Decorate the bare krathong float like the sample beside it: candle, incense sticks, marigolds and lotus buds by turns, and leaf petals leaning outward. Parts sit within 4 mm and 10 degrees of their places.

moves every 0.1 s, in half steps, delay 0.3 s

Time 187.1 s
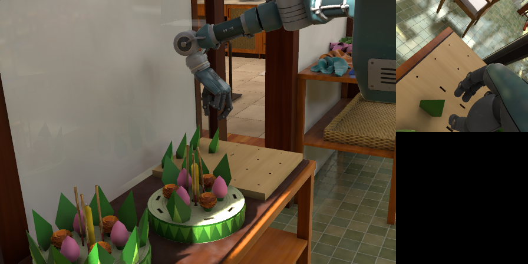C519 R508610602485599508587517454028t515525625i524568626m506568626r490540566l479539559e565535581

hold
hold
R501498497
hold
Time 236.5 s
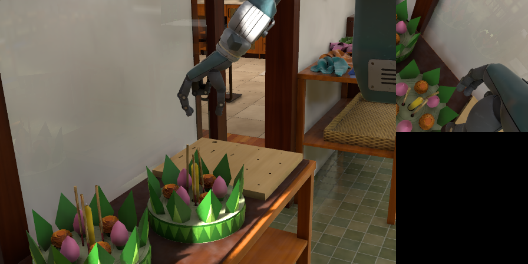C519 R500581523500600500402500520052t515513625i524580626m507581625r491540566l479539560e570504582

hold
hold
hold
hold
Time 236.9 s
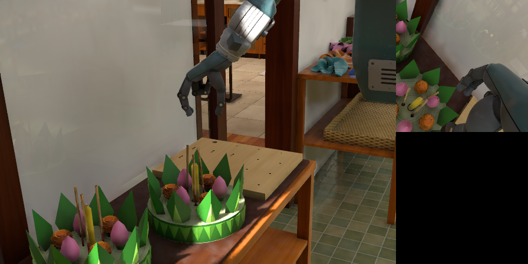C519 R500581523500600500402500520052t515513625i524580626m507581625r491540566l479539560e570504582

done
